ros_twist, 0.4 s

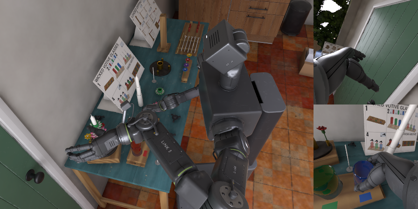R 387 -228 888, 43 36 -83, 64 -77 0, 68, tips 13 -1 105, 17 79 105, 3 79 106, -11 79 102, -23 79 90. L 540 234 1450, 91 -33 -26, -39 -90 -21, 81, tips 13 10 103, 18 -89 104, 3 -89 105, -11 -90 102, -24 -88 86. Base. Camera 301 610 2066, 1 -62 -78, -100 4 -5

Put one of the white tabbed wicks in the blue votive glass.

right_twist: {linear: {x: -0.013, y: -0.009, z: 0.038}, angular: {x: 0.00, y: 0.00, z: 0.00}}
right_gripper: {position: 0.068}
right_thumb: {thumb_x: 0.000, thumb_y: 0.000, thumb_z: 0.000}
right_index: {index_x: 0.000, index_y: 0.000, index_z: 0.000}
right_middle: {middle_x: 0.000, middle_y: 0.000, middle_z: 0.000}
right_ring: {ring_x: 0.000, ring_y: 0.000, ring_z: 0.000}
right_little: {little_x: 0.000, little_y: 0.000, little_z: 0.000}
left_twist: {linear: {x: 0.000, y: 0.000, z: 0.000}, angular: {x: 0.00, y: 0.00, z: 0.00}}
left_gripper: {position: 0.081}
left_thumb: {thumb_x: 0.000, thumb_y: 0.000, thumb_z: 0.000}
left_index: {index_x: 0.000, index_y: 0.000, index_z: 0.000}
left_middle: {middle_x: 0.000, middle_y: 0.000, middle_z: 0.000}
left_ring: {ring_x: 0.000, ring_y: 0.000, ring_z: 0.000}
left_little: {little_x: 0.000, little_y: 0.000, little_z: 0.000}
cmd_vel: {linear: {x: 0.000, y: 0.000}, angular: {z: 0.000}}
